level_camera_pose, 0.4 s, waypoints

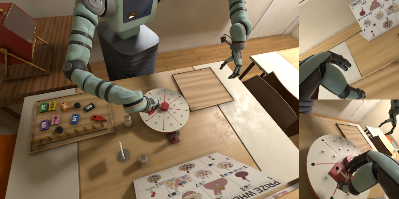R 41 591 334, -1 100 1, 82 0 58, 26, tips 14 19 104, 19 58 106, 4 58 105. L 436 514 529, -26 96 -13, -41 1 91, 58, tips 13 -4 105, 18 -75 105, 4 -75 105. Base. Camera 706, 5 83 55, 100 -7 0
R510648333499600501582500558026t500500500i500500500m500500500 L609628382474596487459501591058t500500500i500500500m500500500 B500500500

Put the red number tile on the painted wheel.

R534650325500600501594500534011t503529490i498480493m500490497
